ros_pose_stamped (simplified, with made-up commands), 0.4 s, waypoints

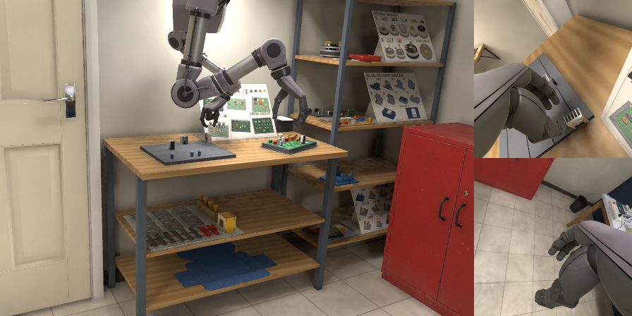R 313 -287 283, -21 -5 -98, 98 0 -21, 60, tips 15 9 125, 24 84 126, 5 84 125, -14 85 122, -36 84 110. L 27 411 102, 1 0 -100, 89 46 1, 27, tips 15 -26 125, 22 -68 125, 5 -68 125, -11 -40 66, -27 -38 60. Base. Camera 146 -1788 564, 1 96 -27, 100 1 6
right_pose: {position: {x: 0.3128, y: -0.2875, z: 0.2833}, orientation: {x: -0.701, y: -0.705, z: 0.093, w: 0.055}}
right_gripper: {position: 0.0600}
right_thumb: {thumb_x: 0.0153, thumb_y: 0.0092, thumb_z: 0.1246}
right_index: {index_x: 0.0239, index_y: 0.0842, index_z: 0.1257}
right_middle: {middle_x: 0.0050, middle_y: 0.0842, middle_z: 0.1253}
right_ring: {ring_x: -0.0142, ring_y: 0.0848, ring_z: 0.1217}
right_little: {little_x: -0.0359, little_y: 0.0844, little_z: 0.1095}
left_pose: {position: {x: 0.0266, y: 0.4106, z: 0.1020}, orientation: {x: 0.521, y: 0.854, z: 0.003, w: 0.001}}
left_gripper: {position: 0.0274}
left_thumb: {thumb_x: 0.0146, thumb_y: -0.0260, thumb_z: 0.1245}
left_index: {index_x: 0.0224, index_y: -0.0684, index_z: 0.1253}
left_middle: {middle_x: 0.0050, middle_y: -0.0683, middle_z: 0.1252}
left_ring: {ring_x: -0.0113, ring_y: -0.0400, ring_z: 0.0661}
left_little: {little_x: -0.0271, little_y: -0.0377, little_z: 0.0596}
base: {forward: 0.0000, left: 0.0000, turn_left: 0.000}

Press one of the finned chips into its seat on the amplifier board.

right_pose: {position: {x: 0.3133, y: -0.2868, z: 0.2834}, orientation: {x: -0.701, y: -0.705, z: 0.092, w: 0.055}}
right_gripper: {position: 0.0602}
right_thumb: {thumb_x: 0.0154, thumb_y: 0.0088, thumb_z: 0.1245}
right_index: {index_x: 0.0240, index_y: 0.0844, index_z: 0.1257}
right_middle: {middle_x: 0.0050, middle_y: 0.0837, middle_z: 0.1253}
right_ring: {ring_x: -0.0146, ring_y: 0.0855, ring_z: 0.1217}
right_little: {little_x: -0.0358, little_y: 0.0843, little_z: 0.1097}
left_pose: {position: {x: 0.0238, y: 0.4086, z: 0.0960}, orientation: {x: 0.528, y: 0.849, z: 0.000, w: 0.002}}
left_thumb: {thumb_x: 0.0146, thumb_y: -0.0252, thumb_z: 0.1245}
left_index: {index_x: 0.0220, index_y: -0.0686, index_z: 0.1253}
left_middle: {middle_x: 0.0050, middle_y: -0.0688, middle_z: 0.1252}
left_ring: {ring_x: -0.0114, ring_y: -0.0400, ring_z: 0.0659}
left_little: {little_x: -0.0274, little_y: -0.0378, little_z: 0.0591}
base: {forward: 0.0001, left: 0.0000, turn_left: 0.000}
